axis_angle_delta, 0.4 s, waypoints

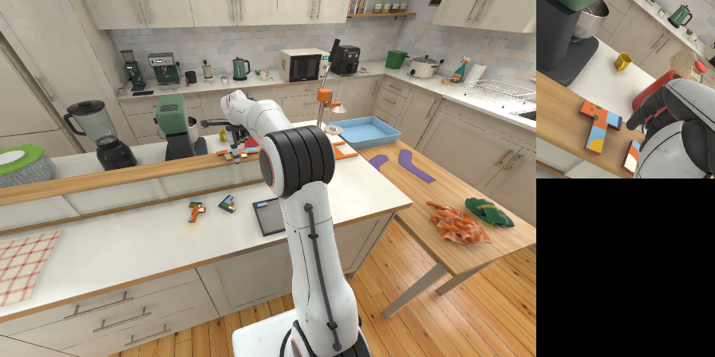R 802 43 228, 1 -1 -100, 100 -10 1, 72, tips 21 3 177, 21 131 178, 9 62 105, -14 57 93, -30 55 85. Base. Head -17 41. Camera 23 132 742, 72 -22 -66, -30 -95 0

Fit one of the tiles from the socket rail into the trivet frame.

position: 4.1 2.8 -0.3; rotation: 0.07 -0.04 1.00 11.6; gripper: 7.2; thumb: 0.0 0.0 0.0; index: 0.0 0.0 0.0; middle: 0.0 0.0 0.0; ring: 0.0 0.0 -0.1; little: 0.1 0.0 0.0
base: 0.0 0.0 0.0
head: -0.1 0.0
